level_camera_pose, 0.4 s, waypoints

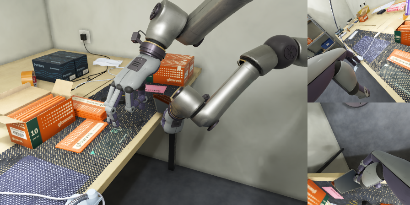R 52 463 829, -27 14 95, 2 99 -14, 0, tips 17 44 136, 23 58 137, 6 55 138, -11 27 73. L -66 311 565, -5 100 4, 64 0 77, 88, tips 16 1 137, 27 -104 138, 6 -104 138, -11 -30 88. Camera 469, 0 45 89, 100 0 0
R513616457473514595502599486000t500500500i500500500m500500500r500500500 L483578391495600504564500577088t500500500i500500500m500500500r500500500

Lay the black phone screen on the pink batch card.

R513605459469514594503599486000t504534482i499482491m500481488r500501497
